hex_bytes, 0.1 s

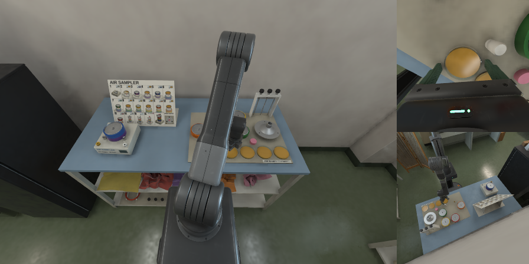R 190 783 528, 0 100 0, 72 0 69, 105. Base. Head 1 49. Camera 1571, 0 76 65, 100 0 0

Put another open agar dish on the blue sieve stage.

800800800800800800419800800800800800
